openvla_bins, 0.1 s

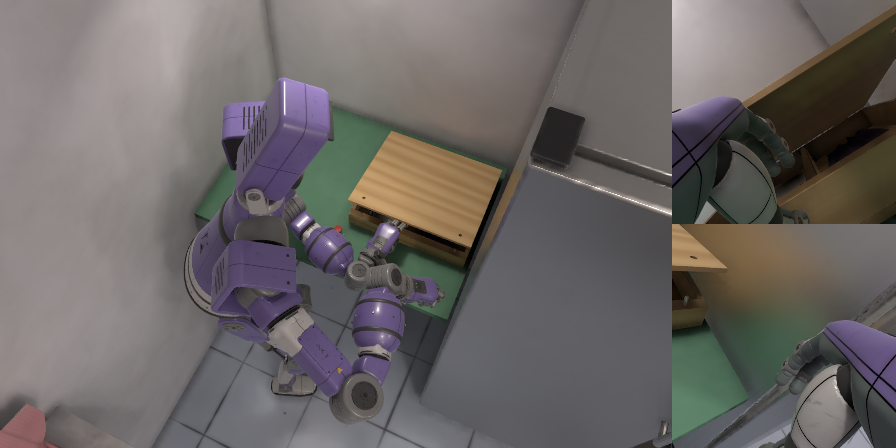R 219 198 1604, 3 48 88, 99 -11 3, 55, tips 14 11 124, 24 82 125, 6 82 125, -10 40 66. L 191 25 1827, 42 -19 89, -34 87 35, 41, tips 15 -19 124, 24 -74 125, 6 -75 126, -10 -41 66. Base. Camera 1687, -2 -48 -88

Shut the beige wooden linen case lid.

128 128 128 128 128 128 147 128 128 128 128 128 128 128 128 128 128 128 128 128 128 128 128 128 128 107 128 128 128 128 128 128 129 129 128 128 128 128 128 128 128
